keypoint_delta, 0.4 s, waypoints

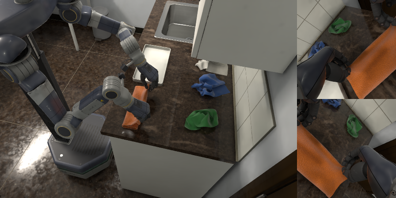R -15 782 510, -7 100 0, 100 7 1, 0, tips 17 43 121, 24 58 124, 6 56 123, -10 43 56, -22 42 51. L 22 783 692, -6 100 3, -90 -6 43, 0, tips 16 -44 121, 21 -61 125, 4 -58 125, -12 -56 122, -28 -58 109. Base. Camera 1761, 3 79 62, 100 -3 0

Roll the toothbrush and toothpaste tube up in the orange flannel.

R510516499500500499500500499t500507497i499495498m500496498r500500500l500500500 L511517498499499500500499500t500493497i499509497m500502499r500500500l500499500 B500500500
